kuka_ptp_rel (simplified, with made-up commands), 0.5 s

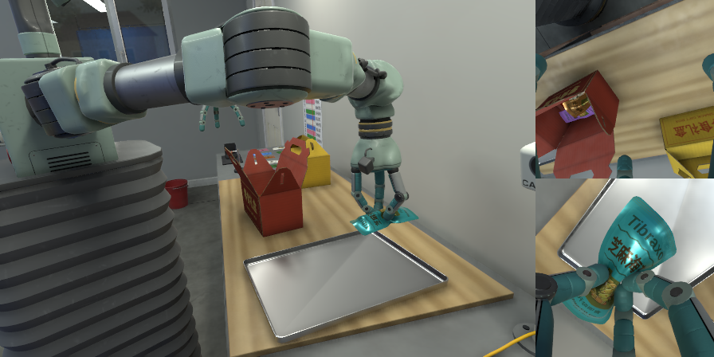R joints 101 63 -110 83 -117 98 83, 503 -487 168, -1 -6 -100, 7 100 -6, 9, tips 0 -25 145, 6 2 146, -6 2 146. L joints 91 36 -69 100 -133 136 90, 487 161 303, -3 -8 -100, 27 96 -8, 142, tips 0 82 147, 71 -41 147, -71 -41 147. Torso joints 502. Base. Camera 38 -814 426, 52 80 -31, 82 -56 -9

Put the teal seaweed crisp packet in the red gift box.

R: PTP_REL {A1 5.43, A2 -0.25, A3 -0.67, A4 4.32, A5 -0.61, A6 5.21, A7 -5.97}
R: GRIP(0.0)
L: PTP_REL {A1 -0.01, A2 0.06, A3 0.03, A4 0.07, A5 0.01, A6 0.00, A7 0.01}
